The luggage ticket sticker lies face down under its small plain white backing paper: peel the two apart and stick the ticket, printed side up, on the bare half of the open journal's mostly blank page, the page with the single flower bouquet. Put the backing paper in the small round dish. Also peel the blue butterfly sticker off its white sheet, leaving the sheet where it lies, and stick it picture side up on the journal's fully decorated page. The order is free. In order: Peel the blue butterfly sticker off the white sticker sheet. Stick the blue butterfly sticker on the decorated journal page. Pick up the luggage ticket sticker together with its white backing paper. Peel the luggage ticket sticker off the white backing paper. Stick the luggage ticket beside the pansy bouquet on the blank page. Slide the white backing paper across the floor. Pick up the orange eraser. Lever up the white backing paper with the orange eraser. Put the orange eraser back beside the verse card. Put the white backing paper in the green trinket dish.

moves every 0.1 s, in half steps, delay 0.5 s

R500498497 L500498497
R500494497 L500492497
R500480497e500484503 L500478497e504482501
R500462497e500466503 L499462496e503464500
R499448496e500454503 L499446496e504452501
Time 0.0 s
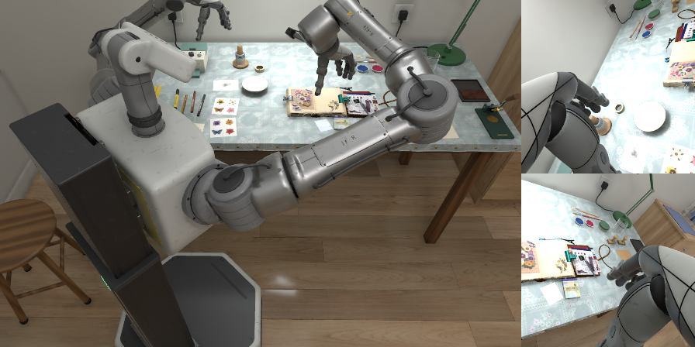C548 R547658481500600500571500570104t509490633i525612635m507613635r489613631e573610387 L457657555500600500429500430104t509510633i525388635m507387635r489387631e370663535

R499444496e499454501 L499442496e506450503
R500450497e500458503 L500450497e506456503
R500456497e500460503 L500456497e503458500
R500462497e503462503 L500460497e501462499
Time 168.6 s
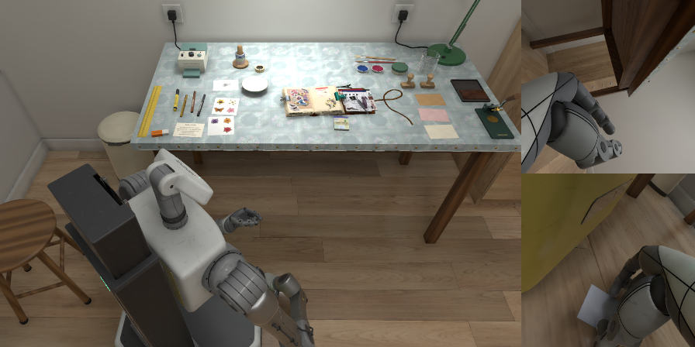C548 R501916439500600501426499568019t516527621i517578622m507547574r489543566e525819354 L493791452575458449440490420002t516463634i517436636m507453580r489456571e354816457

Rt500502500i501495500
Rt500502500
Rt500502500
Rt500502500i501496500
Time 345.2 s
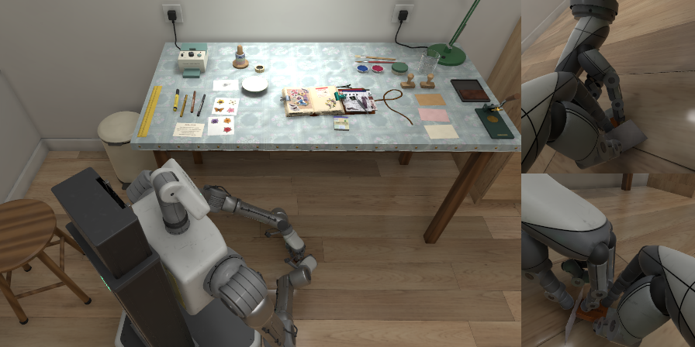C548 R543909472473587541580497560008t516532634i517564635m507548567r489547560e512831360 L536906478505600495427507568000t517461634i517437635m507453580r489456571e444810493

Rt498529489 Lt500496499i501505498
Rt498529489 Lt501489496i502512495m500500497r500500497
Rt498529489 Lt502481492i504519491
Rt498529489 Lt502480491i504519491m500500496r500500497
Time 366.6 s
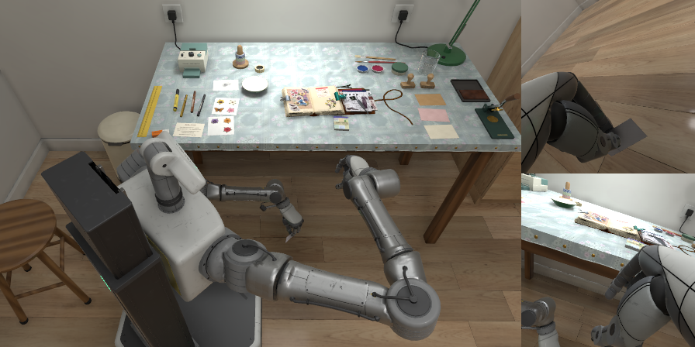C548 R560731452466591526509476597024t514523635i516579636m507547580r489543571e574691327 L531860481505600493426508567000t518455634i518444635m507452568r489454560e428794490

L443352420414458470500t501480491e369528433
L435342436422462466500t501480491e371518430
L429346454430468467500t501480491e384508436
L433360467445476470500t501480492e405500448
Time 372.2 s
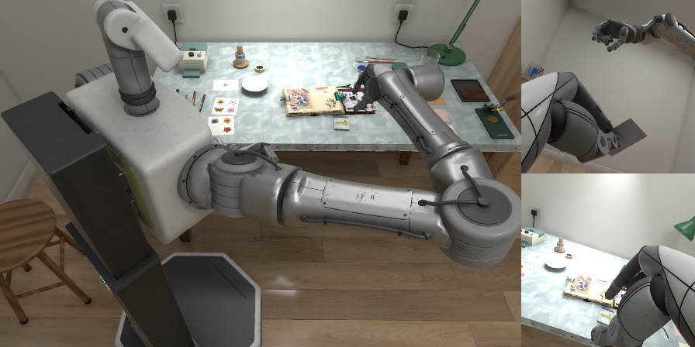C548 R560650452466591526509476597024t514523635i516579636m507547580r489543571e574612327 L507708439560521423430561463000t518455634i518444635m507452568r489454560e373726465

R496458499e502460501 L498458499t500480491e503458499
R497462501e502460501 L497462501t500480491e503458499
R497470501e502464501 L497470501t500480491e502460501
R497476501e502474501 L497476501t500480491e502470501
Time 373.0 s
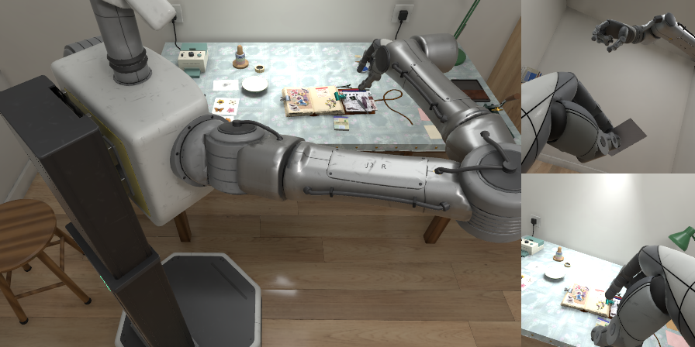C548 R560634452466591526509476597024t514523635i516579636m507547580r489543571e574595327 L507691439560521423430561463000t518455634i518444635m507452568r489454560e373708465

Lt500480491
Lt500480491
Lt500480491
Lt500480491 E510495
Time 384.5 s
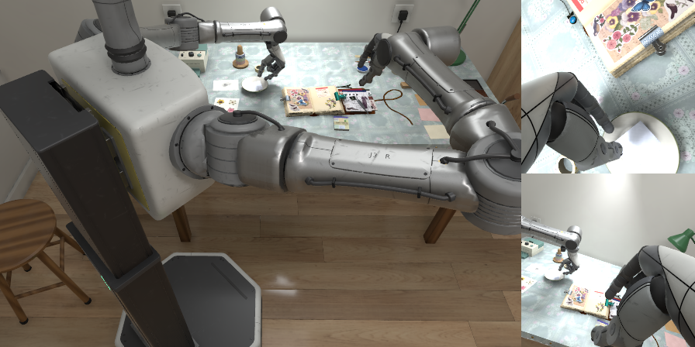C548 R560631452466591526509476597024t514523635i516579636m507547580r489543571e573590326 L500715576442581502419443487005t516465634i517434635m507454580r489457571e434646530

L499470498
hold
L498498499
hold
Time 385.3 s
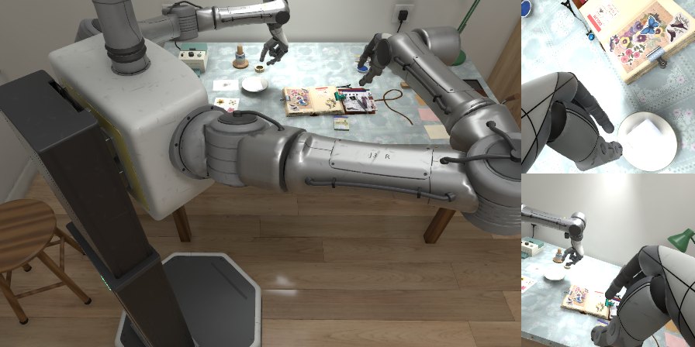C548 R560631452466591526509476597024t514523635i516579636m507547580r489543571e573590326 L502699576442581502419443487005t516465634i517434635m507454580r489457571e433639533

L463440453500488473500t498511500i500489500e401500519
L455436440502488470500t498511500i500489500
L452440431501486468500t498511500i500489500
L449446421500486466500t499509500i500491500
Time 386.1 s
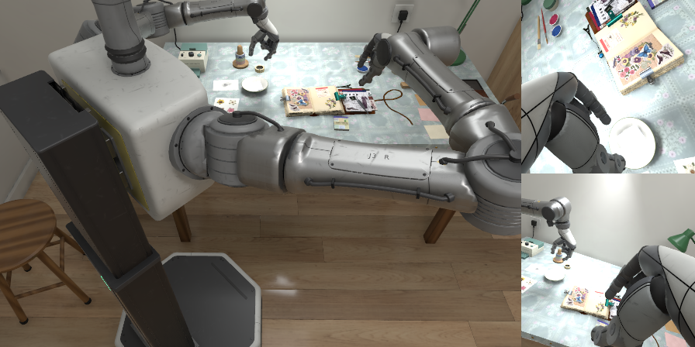C548 R560631452466591526509476597024t514523635i516579636m507547580r489543571e573591326 L494685564462592500410463478031t513482635i516416636m507453580r489457571e409639538

L452476416502488472500
L460480429501490477500
L468484441501492481500
L481490464501496489500
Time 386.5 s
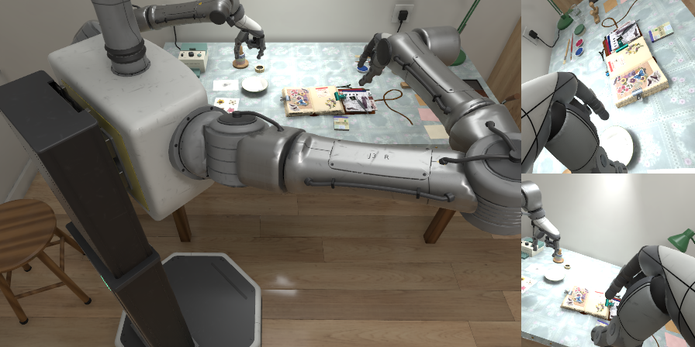C548 R560631453466591526509476597024t514523635i516579636m507547580r489543571e574591326 L485676547485599501406486468041t512489634i516409636m507453580r489457571e384641536

hold
hold
hold
hold
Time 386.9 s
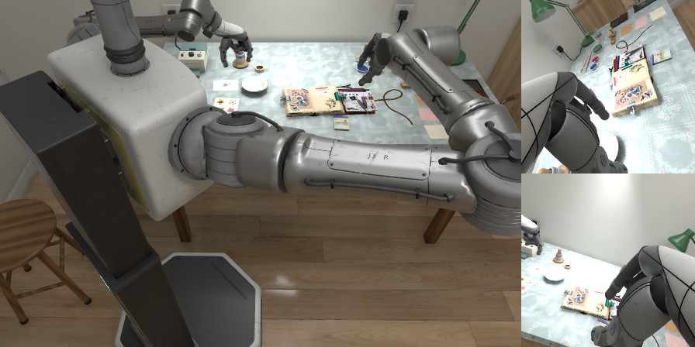C548 R560631452466591526509476597024t514523635i516579636m507547580r489543571e574591327 L476672531505600503409505460042t512489634i516409636m507453580r489457571e366644529

L497498497
hold
hold
hold
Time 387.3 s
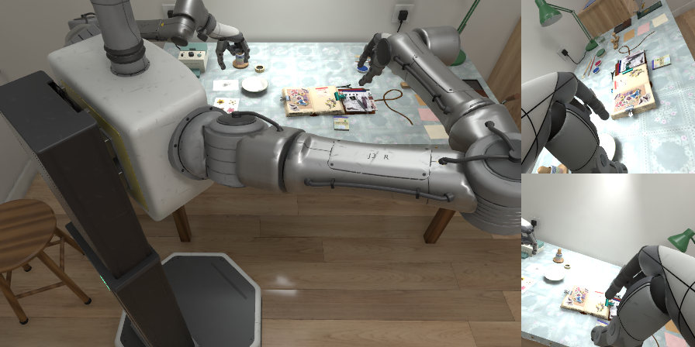C548 R560631453466591526509476597024t514523635i516579636m507547580r489543571e574591327 L475671528508600503409508459042t512489634i516409636m507453580r489457571e362645527

hold
L499498496
hold
hold
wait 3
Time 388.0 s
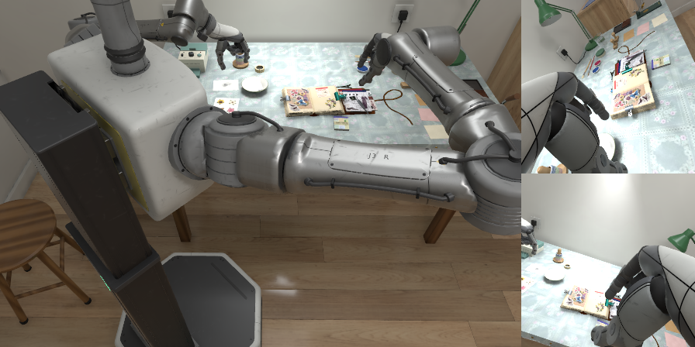C548 R560631453466591526509476597024t514523635i516579636m507547580r489543571e574591327 L475671528508600503409508459042t512489634i516409636m507453580r489457571e362645527

hold
hold
hold
hold
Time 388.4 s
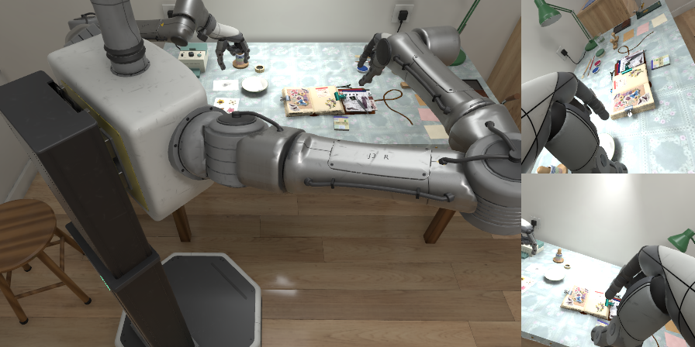C548 R560631453467591526509476597024t514523635i516579636m507547580r489543571e574591327 L475671528508600503409508459042t512489634i516409636m507453580r489457571e362645527

hold
hold
hold
hold
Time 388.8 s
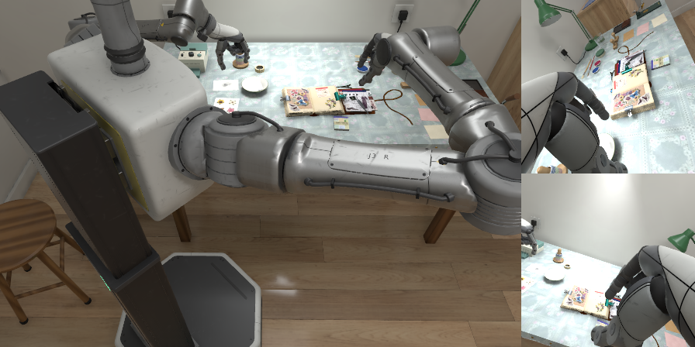C548 R560631453467591526509476597024t514523635i516579636m507547580r489543571e574591327 L475671528508600503409508459042t512489634i516409636m507453580r489457571e362645527

done
